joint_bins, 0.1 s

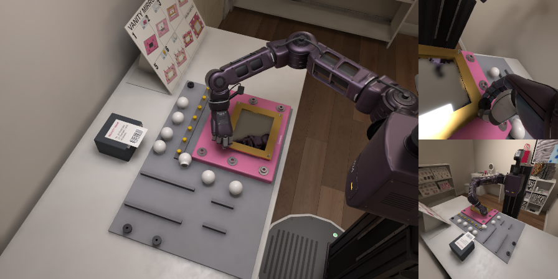R joints 89 35 -103 78 130 -73 -89, 486 -91 64, 0 0 -100, -51 86 0, 20, tips 12 23 104, 20 55 105, 5 54 105, -8 34 55, -17 33 50. Torso joints 600. Base. Camera 369 517 943, 15 -55 -82, -95 -32 4

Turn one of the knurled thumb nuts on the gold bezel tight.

129 136 127 140 124 146 151 11 128 128 128 128 128 128 128 128 128 128 128 127 128 128 127 128 128 128 128
